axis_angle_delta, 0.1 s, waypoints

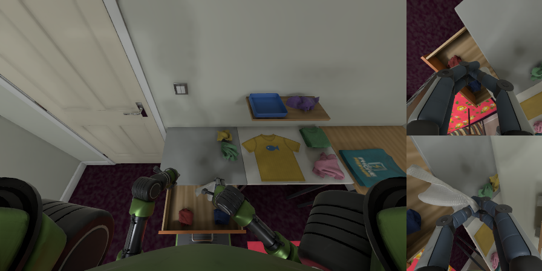R 308 -74 1027, 74 1 -67, 65 -25 72, 0, tips 0 1 143, 12 2 146, -12 -2 144. L 308 152 1027, 14 0 -99, 77 -64 10, 0, tips 0 -1 142, 12 1 144, -12 1 144. Base. Head 0 55. Camera 103 0 1738, 57 0 -82, 0 -100 0

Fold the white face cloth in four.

right position: -2.7 -0.2 -1.6; rotation: 0.06 -0.96 0.28 0.5; thumb: 0.0 2.4 -1.7; index: 0.0 -2.3 -1.4; middle: 0.0 -1.9 -1.2
left position: -2.7 0.1 -1.7; rotation: 0.01 1.00 -0.07 1.3; thumb: 0.0 -1.4 -0.9; index: 0.0 1.2 -0.6; middle: 0.0 1.2 -0.6
base: 0.0 0.0 0.0
head: -0.3 0.1
